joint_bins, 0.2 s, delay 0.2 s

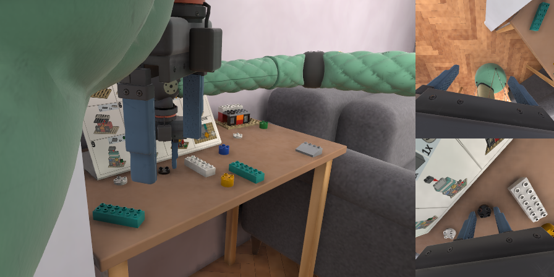R joints 85 15 -89 91 -95 89 -66, 768 130 764, 0 0 -100, -62 -79 0, 40. L joints 83 92 -55 141 112 -107 76, 407 434 995, 0 0 -100, 41 -91 0, 110. Torso joints 479. Base. Camera 177 645 1113, 62 -71 -34, -75 -66 3

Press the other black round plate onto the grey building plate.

128 128 128 128 128 128 128 92 128 128 128 128 128 128 128 255 128 128 128 128
